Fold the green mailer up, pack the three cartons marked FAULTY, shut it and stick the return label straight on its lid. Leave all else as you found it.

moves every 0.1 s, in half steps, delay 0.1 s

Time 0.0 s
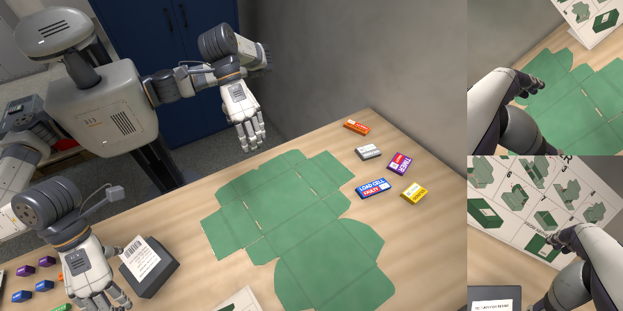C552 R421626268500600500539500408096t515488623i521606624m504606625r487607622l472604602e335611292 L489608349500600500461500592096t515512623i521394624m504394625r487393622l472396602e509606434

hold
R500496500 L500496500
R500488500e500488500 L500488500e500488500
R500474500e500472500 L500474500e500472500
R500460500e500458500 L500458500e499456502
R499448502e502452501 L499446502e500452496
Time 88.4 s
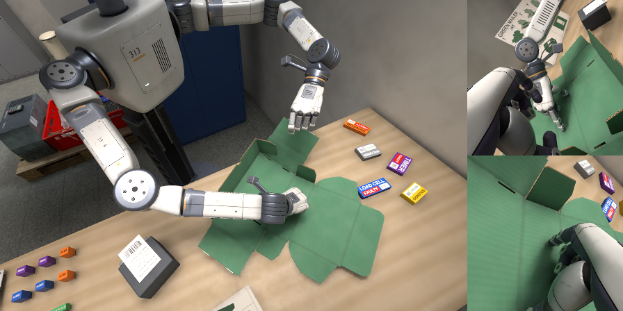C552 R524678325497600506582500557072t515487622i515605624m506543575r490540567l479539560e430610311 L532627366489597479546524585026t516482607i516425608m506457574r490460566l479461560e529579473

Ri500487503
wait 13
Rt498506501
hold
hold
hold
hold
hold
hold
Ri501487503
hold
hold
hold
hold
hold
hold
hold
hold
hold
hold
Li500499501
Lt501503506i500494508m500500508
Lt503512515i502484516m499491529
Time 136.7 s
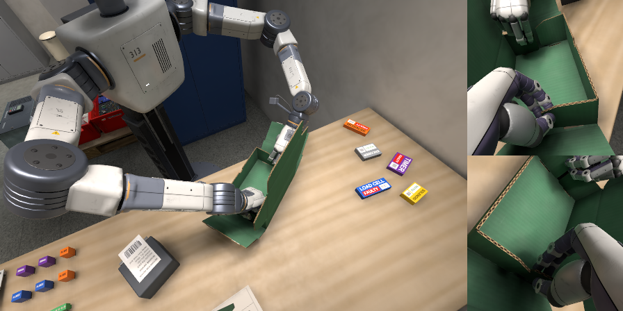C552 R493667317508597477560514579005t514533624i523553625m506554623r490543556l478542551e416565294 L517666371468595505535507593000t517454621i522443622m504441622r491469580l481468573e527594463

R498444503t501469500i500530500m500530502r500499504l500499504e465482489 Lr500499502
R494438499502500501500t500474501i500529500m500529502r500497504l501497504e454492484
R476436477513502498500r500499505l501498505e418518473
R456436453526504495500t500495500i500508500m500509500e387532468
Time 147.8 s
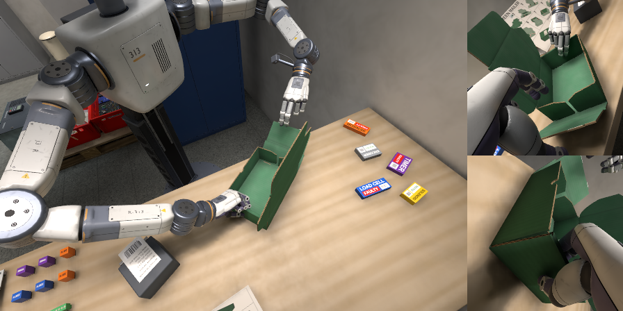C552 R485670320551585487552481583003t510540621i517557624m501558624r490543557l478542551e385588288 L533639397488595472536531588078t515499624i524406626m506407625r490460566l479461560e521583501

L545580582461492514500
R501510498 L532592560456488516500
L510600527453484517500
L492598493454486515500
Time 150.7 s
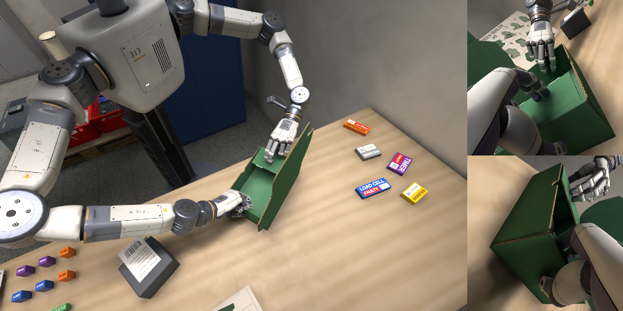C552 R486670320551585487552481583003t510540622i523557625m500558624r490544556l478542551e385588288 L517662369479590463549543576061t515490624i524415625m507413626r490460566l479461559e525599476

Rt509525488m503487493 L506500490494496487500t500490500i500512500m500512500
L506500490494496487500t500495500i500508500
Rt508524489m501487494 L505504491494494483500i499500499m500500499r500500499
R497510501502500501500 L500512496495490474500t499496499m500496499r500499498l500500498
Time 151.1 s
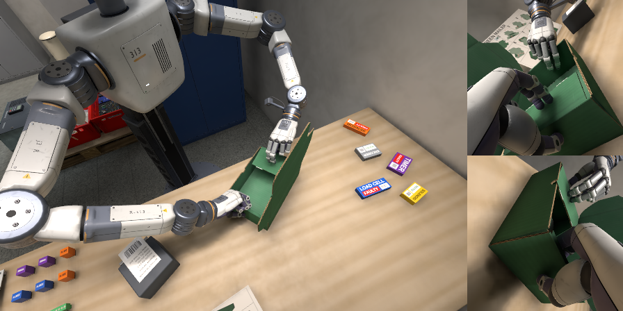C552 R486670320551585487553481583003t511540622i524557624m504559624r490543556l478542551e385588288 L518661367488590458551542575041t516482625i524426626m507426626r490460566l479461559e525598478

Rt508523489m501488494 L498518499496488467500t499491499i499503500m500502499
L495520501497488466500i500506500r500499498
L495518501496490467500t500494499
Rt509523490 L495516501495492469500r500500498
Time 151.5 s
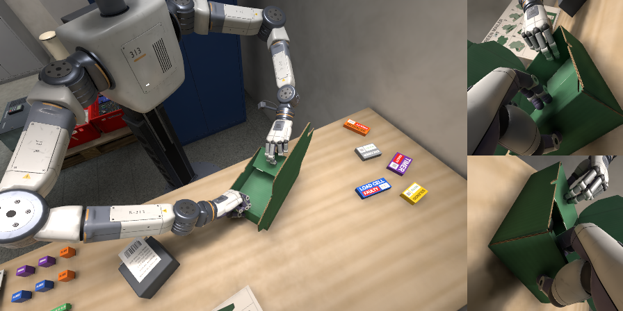C552 R486670320552585487553481583003t512540622i524557624m506559624r490543556l478542551e385588288 L519663367508589456553534578038t515478624i524425625m507427625r490459564l478461557e526595480

L496516502497492473500l501500499
L498516503500494477500
L500516504503496483500
R497512501 L502516504504498489500
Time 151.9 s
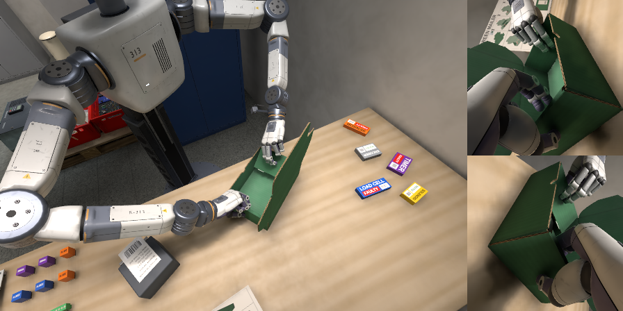C552 R486670320552585487553481583003t512540622i524557624m506559624r490543556l478542551e385588288 L519665368526585454554526580033t515476623i524427625m507428625r491459562l479461557e528586477

Rt510523489 L504516505506500494500t501499500i500503500
L504516505508500495500t500499500i500502500
L504514505t500499500
hold
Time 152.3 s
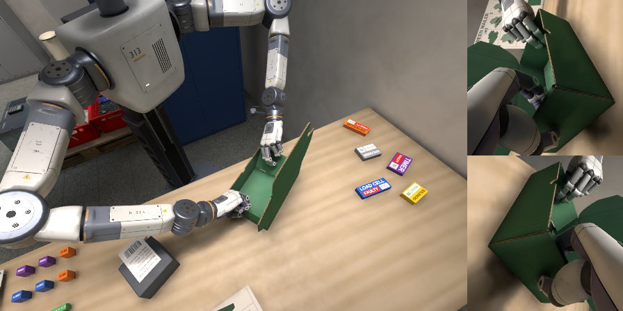C552 R486670320552585487553481583003t512540622i524557624m507559624r490543556l478542551e385588288 L519667369532584456555521581032t515475623i524427625m507428625r491459562l479461556e529581473

Rt511523489 Lt500496500i500505500m500503500
Lt500495499i500506499m500504499
Lt500494499i500507499m500504499r499500499l500499499
R501502498500500500500 L501502498500500500500t501494499i499508499m499505499
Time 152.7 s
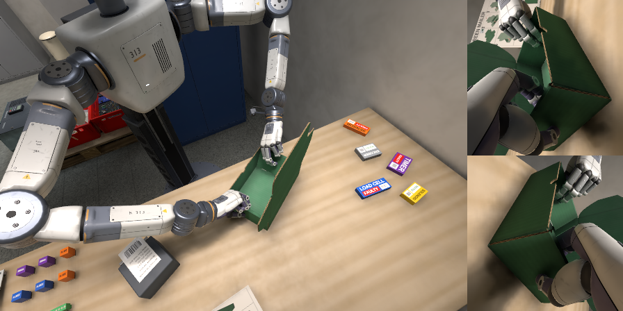C552 R486670319552585487553481583003t513540622i524557624m507559624r490543556l478542551e385588288 L519668369532584457555520581027t515471623i524429625m507431624r491459562l479461556e529580472

Lt501494499r500500499
L501500498t501492498i499508498m500505499r500499499l500500499
Rt511523489i496484492 Lt501490497i500508498m500504499r500499499
Lt501488497m500505499r500499498l500500499
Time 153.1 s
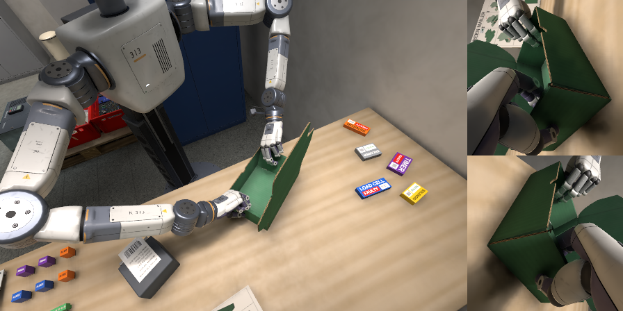C552 R486670319552584487553481583003t514540622i524557624m507559624r490543556l478542551e385588288 L520668369532584457555520581021t515469623i523432625m506434624r490459561l479460555e529580472

Li499507499l500500499
Ri498485494 Lt501488497i499507499m500505499r500500498l500499498
Lt501492498i499505499m500503499r500499497
Lt501496499i500502499m500501500l501499498
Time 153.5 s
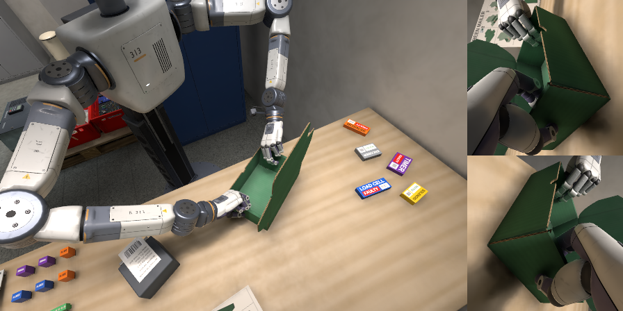C552 R486670319552584487553481583004t514540622i522557624m507559624r490543556l478542551e385588288 L520668369532584457555520581017t515468623i523435625m506436624r490458559l478460554e529580472

Lt501499500i501500500m500499501l500499498
R499506502502500501500 Lt500500501i500499500l500500499
R496508502 L501502498502500501500t500501500m500499500r500501501l500501501
R495510504501500503500 Lm500499500r500501503l501501502
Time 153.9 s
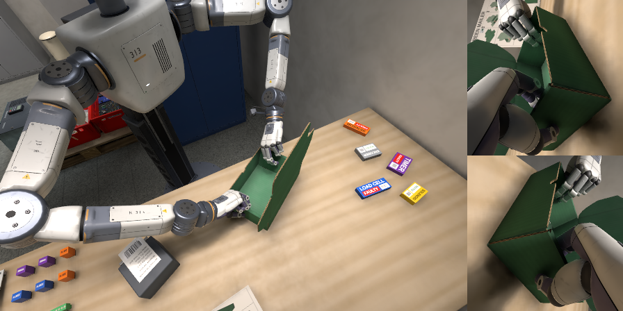C552 R486670319552584487553481583004t514540622i522558625m507559624r490543556l478542551e385588288 L520668369532584457555520581020t515470624i524434625m506435625r490457557l478458552e529580471

R494510506 Lt500501500i500501500m500499500r500501503l501501503
R495510504t512523489 L500504500r500501503l501501503
Lr500501503
Ll500501502
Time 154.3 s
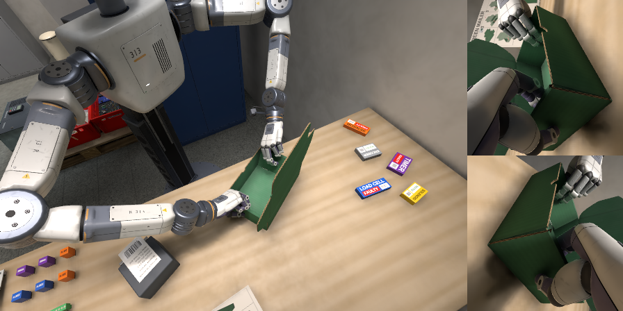C552 R486670320551585486553481583004t514540622i522558625m507559624r490543556l478542551e385587288 L520668369532585458555520581024t515472624i524433625m506434625r490459560l479460555e529580471

Lr500500502l500500502
Rt512528485i498483492m499485492 Lt501495499i500502500m500501500
Rt513535479i498479489m498482490 L503504502503500499500t502481494i499509498m500508497
Rt513536477m498481489 L504506505504500498500t504467486i498517495m499515494r499500498l500500498
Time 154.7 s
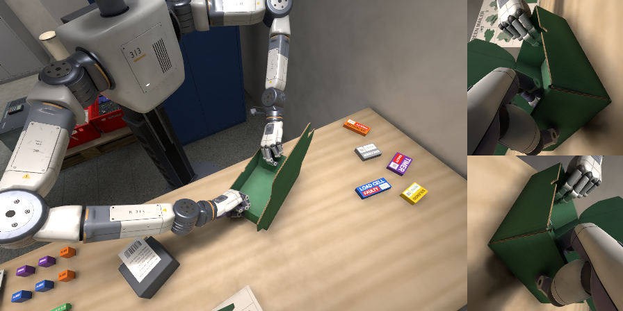C552 R486670320551585486553481583003t514540622i520558624m508559624r490543556l478542551e385587288 L520668369532585458555520581023t515471624i524432626m506434625r490459563l479460557e529580471

Rt513537477i499477489m496480489 L504506505504500498500m499514494
Ri497476488 L503504502504500498500t504471487i498516495m499515494r500500497
L503506502504500498500t505470486i498517494m499516493r500499497l501499498
Ri499477489 L505506503504500498500t505470486i498518494l501499498
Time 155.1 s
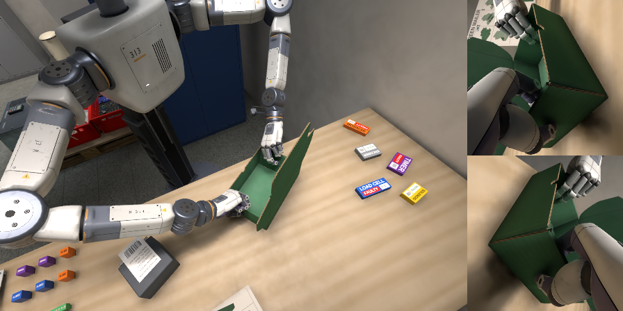C552 R486670320551585487553481583003t514540622i521558624m506559624r490543556l478542551e385587288 L520668370533585460555517582014t515465622i524436625m506437624r490459560l478460555e529578470

L507506504504500498500t505469485m500517493r500499498
L507508504504500498500t505468484i497519493m500517492r500499498l500499498
hold
Lt505467482i496521492m499518491
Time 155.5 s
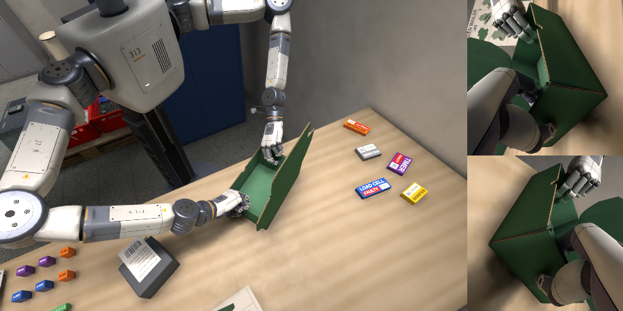C552 R486670320552585487553481583003t514541622i521558625m507559624r490543556l478542551e385587288 L520668370534585461556515582013t515464623i524436625m506437624r490458558l479459553e530576468

hold
Lt505465481i497522492m499519491
hold
L507508504503498499500t506464479i498523491m499520490r500499499l500500499
L508506502
hold
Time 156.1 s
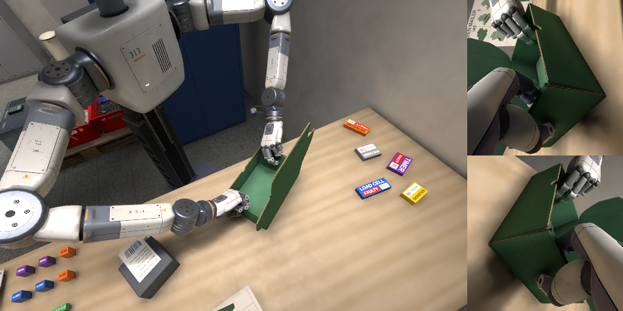C552 R486670320552585487552481583003t514541622i521558625m507559624r490543556l478542551e385587288 L520669370534586461556515582013t514464622i522435625m503437624r490457557l478459552e530576468

hold
L509508501508500495500
L509512501512502491500
L511512502511502493500
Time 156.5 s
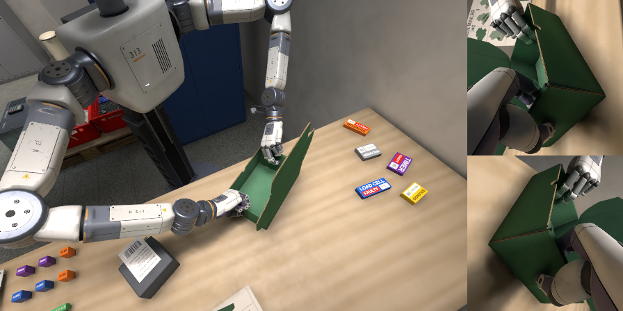C552 R486670320551585487552481583003t514541622i521558625m507559624r490543556l478542551e385587288 L520669370535586462556513582013t514464622i522435625m502437624r490457556l478459551e530574466

L512512507
L514510508
Rt514536478m498478488 L514510511502498501500
L514510511
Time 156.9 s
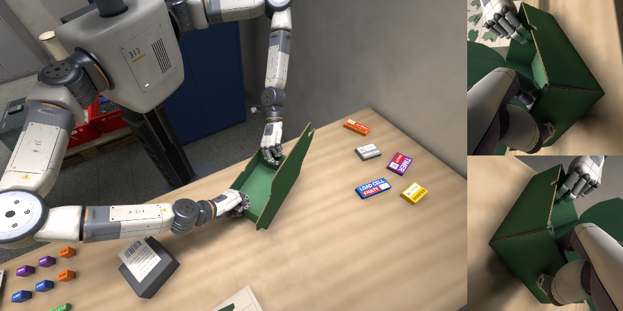C552 R486670320552585487552481583003t514541621i521558625m507559624r490543556l478542551e385588288 L520669370537586465558509581013t514464622i521435625m502437624r490457556l478459551e529570462

L516510512500496500500
L515510514
L515510514500498500500
Rt513534478i498475487m498477486 L515510514t506465480i499524490
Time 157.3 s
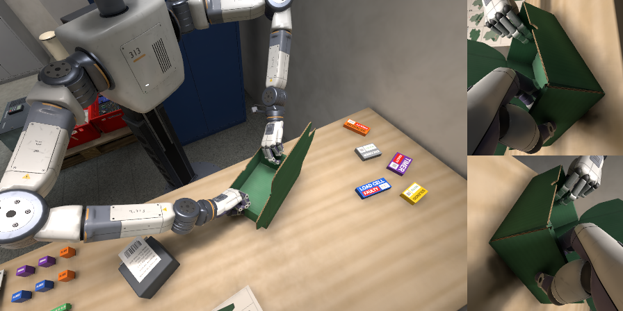C552 R486670321552585487552481583003t515542621i521559625m507560625r490543556l478542551e385588288 L521669371536586464558510581013t514464622i521435625m502437624r490457556l478459551e530572465

L517508515
L516508516502496501500
Rt512534479i496473487m498477487 L516508516
hold
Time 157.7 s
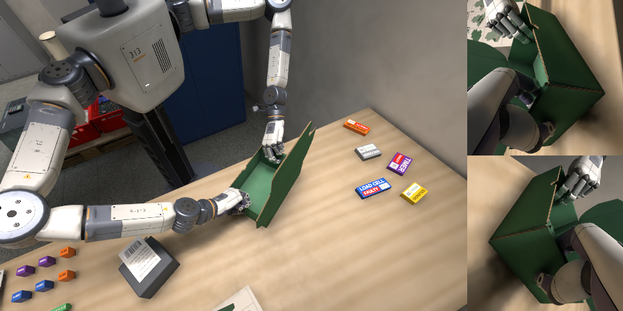C552 R486670321552585488552480583003t516542621i524559625m507560625r490543556l478542551e386588288 L522668372535586463558511581013t514463622i523434625m502436624r490457556l478459551e530574468

L513510513500498500500
L511510509492498505500
L508510507487498511500
Ri498473487m498475486 L509510505480498514500
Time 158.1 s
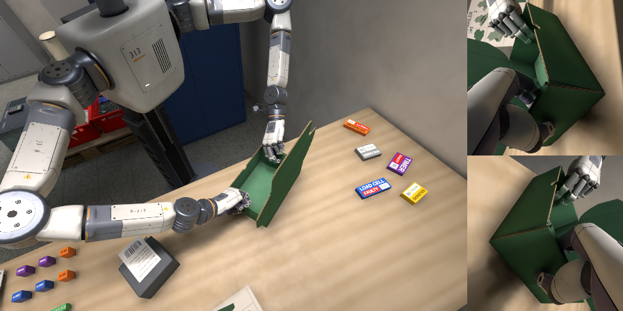C552 R486670322552585488552480583003t515543621i521560625m507561625r490543556l478542551e386588288 L522669372534586461558514580013t514463622i524434625m502436624r490457556l478459551e529578472

L507510504479498516500
L507508504483498513500t507465480i497523491
L508508502488498509500
hold
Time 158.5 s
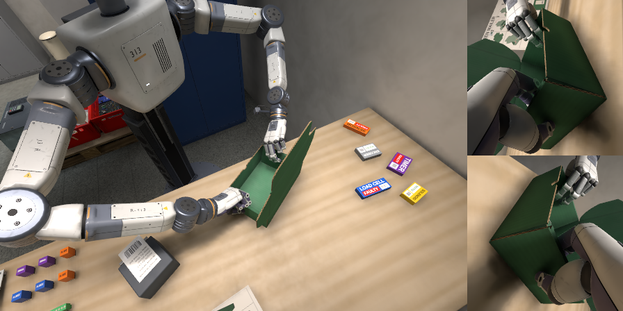C552 R486670322552585488552481583003t515543621i522560625m505560625r490543556l478542551e386588288 L522669372526583450555529578012t513462622i524435625m502435625r490457556l478459551e523598486

L505506499500498500500
L500506493508498495500
L497506489515498490500
L499506490t509466481m503523489
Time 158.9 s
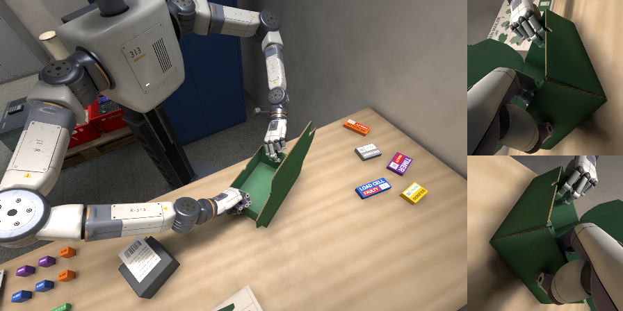C552 R486670322552585488552481583003t515542621i522560625m505560625r490543556l478542551e385588288 L522669372526582449555531578012t512462622i525435625m502435625r490457556l478459551e523600487

hold
L501508498503500499500t508465480i495523491
hold
hold
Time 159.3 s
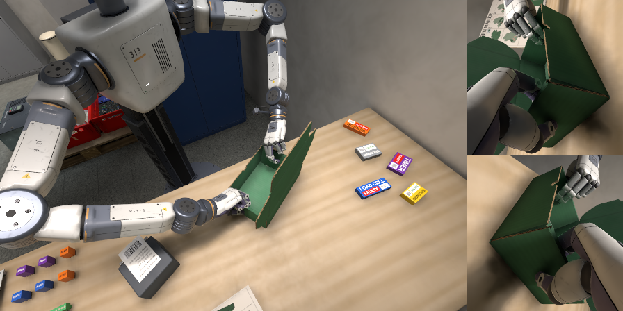C552 R486670321551585487552481583003t515542622i522559625m505560625r490543556l478542551e385588288 L522668371529584453555525580012t516463622i526436625m512436624r490457556l478459551e526591481

Lt507464479i496522491m494522488
L497508498506502497500t504480492i498511497m496512495
Rt512533479i497473486m500477486 L498504496517504491500t501500500i501500500m501500500
L500502496525504485500t500502500i500498500m501498500
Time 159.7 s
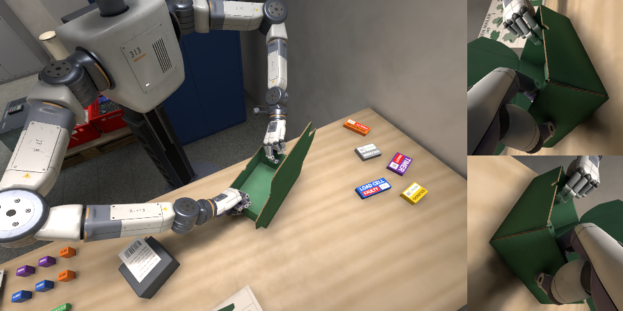C552 R486670321551585487552481583003t515542622i522559625m505560625r490543556l478542551e385588288 L522668371530584454556524580013t515464622i524435625m510436624r490457556l478459551e527590480

L504504498523502485500t501503500i500496500m502496500
L504508500516502489500i500497500m501496500
L504512500t500502500i500498500m501498500
L504512500
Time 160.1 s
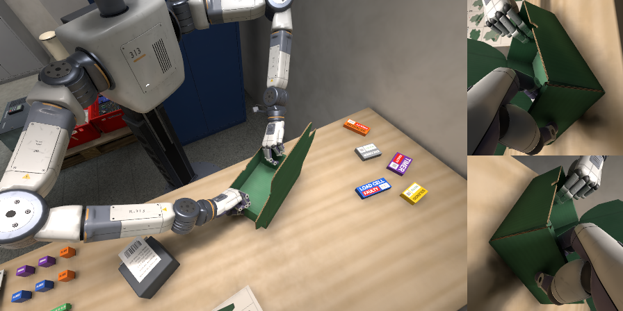C552 R486670321552585488552481583003t515542622i523559625m505560625r490543556l478542551e385587288 L522669371536586464559509580021t516467623i525430626m512431625r490457556l478459551e530572464

L503512499
Li499502499
Li499503499
hold
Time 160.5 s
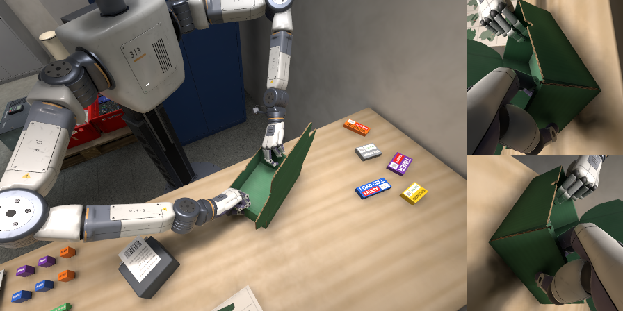C552 R486670321551585487552481583003t515542622i523559625m505560625r490543556l478542551e385588288 L522670371537586465559508580024t515468622i525428625m512430625r490457556l478459551e530572463

Lm501502499
Li499504500
Lm501503499
L503502502t500501502i499500500m494500501r500503510l501502509
L503500502
Li499500500
Lt500497500l500500502
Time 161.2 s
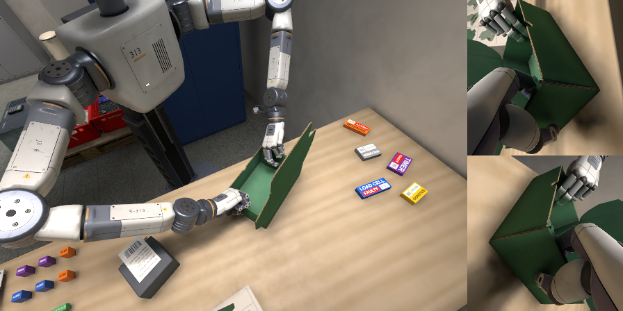C552 R486670321551585487552481583003t515542622i523559625m505560625r490543556l478542551e385588288 L522670371537586465559507580027t515469624i524427626m507428626r490460565l479461559e530572463

Lt500496500i500501500
hold
Lt500497500
Lt500497500
Rt512533480 L503502499t500497500
Lt500497500
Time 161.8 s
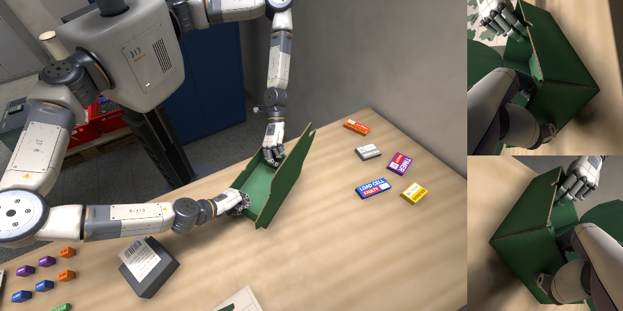C552 R486670321551585487552481583003t515542622i523559625m505560625r490543556l478542551e385588288 L522670371537586465559507580022t516464624i524426626m507428626r490460566l479461560e530571463

L503502502t499497500
L505502503t499497500
L507500504499500502500t500497500
L509500505t500496500m500502499
L508500507t500499500
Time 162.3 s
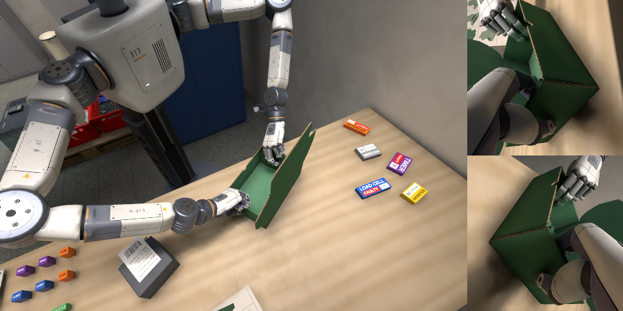C552 R486670321551585487552481583003t515542622i523559625m505560625r490543556l478542551e385588288 L523670372536586465559508580020t515460624i524425626m507427626r490460566l479461560e530572465

Ri496472485 L508500507499498502500t502485493i498512497m499511496r500500498l500500499
L508500507t504470483i497522495m499521493r500500497l500500497
L509502508t506462474i497529492m499527489l501500497
L510502511498500499500t506464476m499527489r500500497
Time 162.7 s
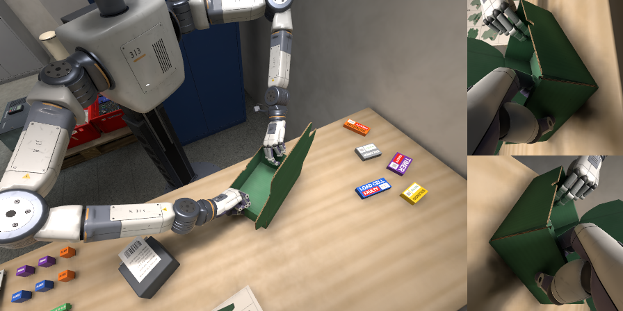C552 R486670321552585487552481583003t515542622i522559625m505560625r490543556l478542551e385588288 L523670372535586464559509580016t515455623i524423626m506425626r490460565l479461559e530574467

L512502512t506466477r500500497l501499498
L512502512499500502500t505467478l500500498
L511500509i497525492r500500497l500500498
L508502507498498503500i497523493r500500497l500500498
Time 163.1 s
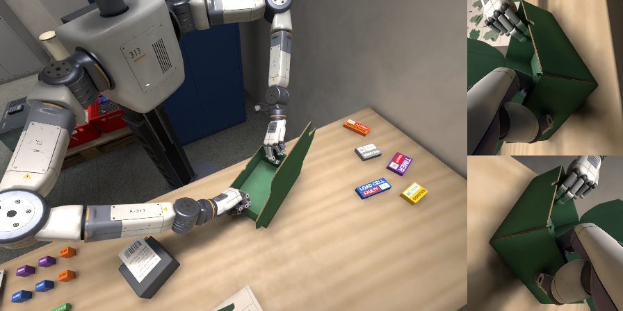C552 R486670321552585488552481583003t515542622i522559625m505560625r490543556l478542551e385588288 L524670373535586463560510580009t517452622i525428625m507428625r490459562l479460556e529576470

L507500504491498507500
L503502502484498511500r499500497l500499498
L504502500476498516500
L504500500476498516500
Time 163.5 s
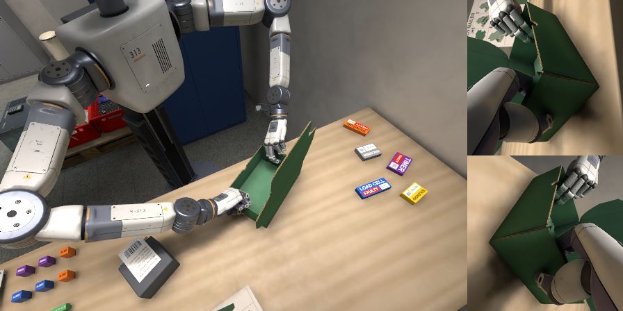C552 R486670321552585488552481583003t515542622i522559625m505560625r490543556l478542551e386588288 L523670373531586459559517579007t517453622i525431625m507430625r490459560l479460554e528584477

L504500500480498514500t505465476m498521491r500499497l500499498
L504500500488498509500t505466477r500499498
Lt506467478r500499498
L500496496500500500500m498522490r500499498
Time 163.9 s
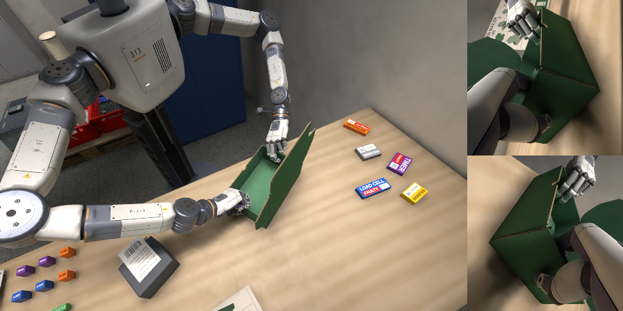C552 R486670321551585487552481583003t515542622i522559625m505560625r490543556l478542551e385588288 L523670373524583449556531577003t515451621i524434624m507432625r490458557l478459551e521602488

L494496490509502493500
L494494487511502490500
R497510494502502501500
hold
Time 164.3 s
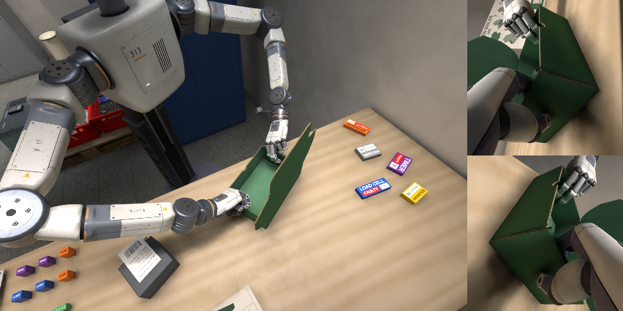C552 R486670321551585487552481583003t515541622i522558625m505559624r490543556l478542551e385587288 L523670372527584453557525578003t515451621i524434624m505432625r490457556l478459551e524596484

L498502496500500500500
hold
hold
L494506487504500498500
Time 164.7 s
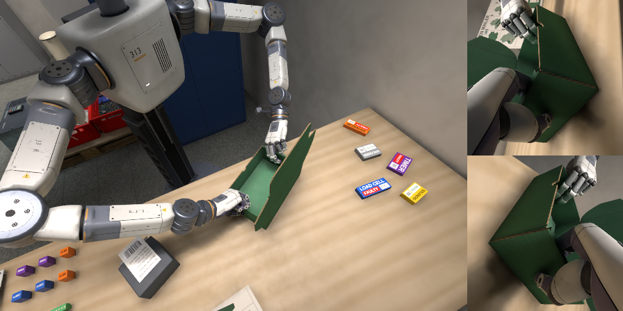C552 R486670320551585487553481583003t515541622i522558625m505559624r490543556l478542551e385588288 L523670372528584453557524578003t515451621i524434624m505432625r490457555l478459551e525594483

L493512480509502493500
L495516481509502493500
Ri497475487m499479488 L495520488
L495528492
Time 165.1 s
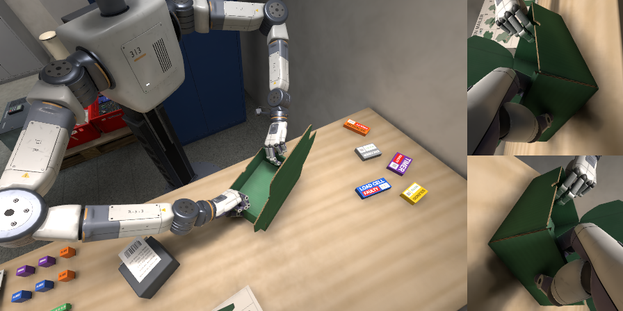C552 R485670320551585487553481583003t515540622i522557624m505558624r490543556l478542551e384587288 L523670370530584456558520579003t515451621i524435624m505433625r490457554l478459551e527590478

L494536494t507466476i497518493m500521490
L494538494
hold
hold
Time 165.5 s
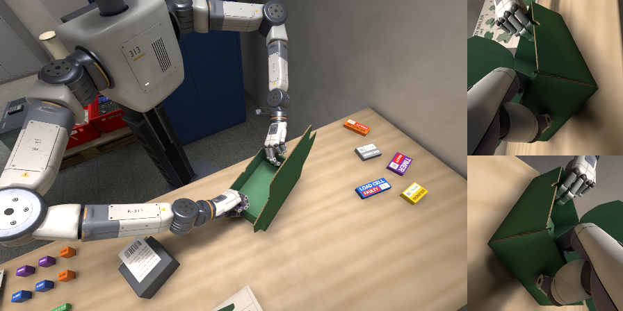C552 R485670320551585486553481583003t515539622i522557625m507558624r490543556l478542551e385588288 L523671370531584455558521579003t515451621i523435624m506433625r491457555l478459551e527592479

hold
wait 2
L495532492
L495526492
L495514492
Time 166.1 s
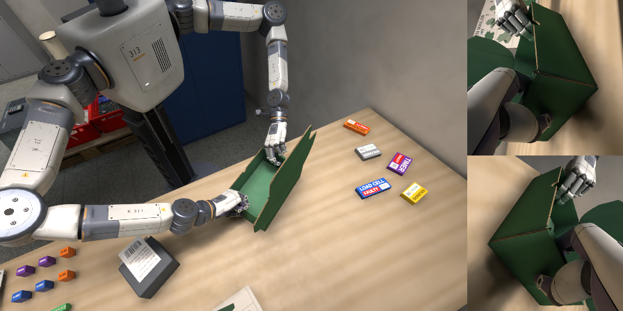C552 R485670320551585486553481583003t515539622i522557625m507558624r490543556l478542551e385588288 L523671370531583454558521579003t515451621i523435624m507433625r491457555l478459551e526592479

L495504492
L495502492
hold
hold
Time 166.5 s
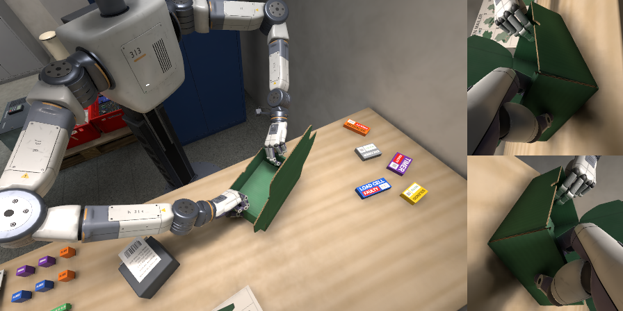C552 R485670320551585487553481583003t515540622i522557625m507558624r490543556l478542551e384587288 L523670370530585456558520579003t515451621i523435624m507433625r490457554l478459551e527589478

L495512492
L495520492
L494530494
L494538494
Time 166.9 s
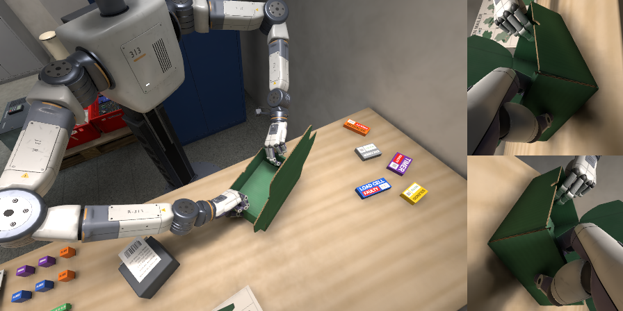C552 R485670320551585486553481583003t515539622i522557625m507558624r490543556l478542551e384587288 L523671370531584456558520579003t515451621i523435624m507433625r490457554l478459551e527590478

L494546494
L494552494
L494554494
hold
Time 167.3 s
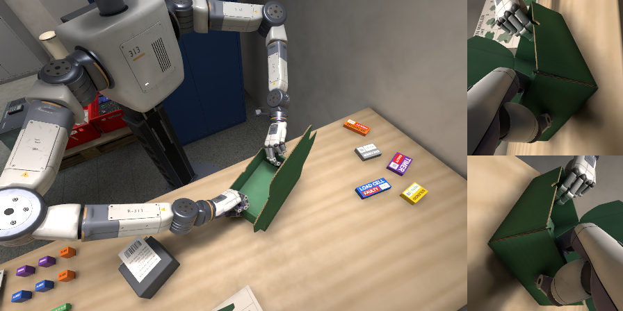C552 R485670320551585486553481583003t515539622i522557625m507557624r490543556l478542551e385588288 L523671370531583454558521578003t515451621i523435624m507433625r491457555l478458551e526593479

Rt512536479
hold
hold
hold
hold
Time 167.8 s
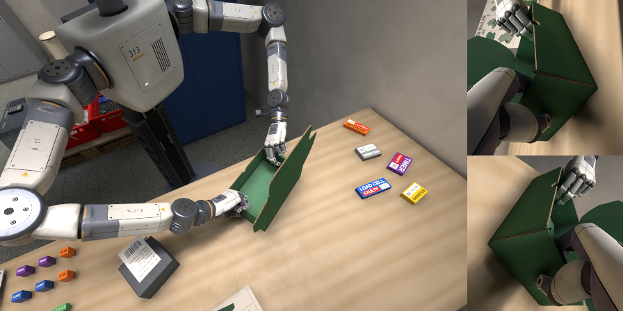C552 R485670320552585486553481583003t515539622i522557625m507557624r490543556l478542551e385588288 L523671370531583453558522578003t515451621i523435624m507433625r491457555l478458551e526594480

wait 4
L494550494
L495540492
L495528492
L495516492
L495504492
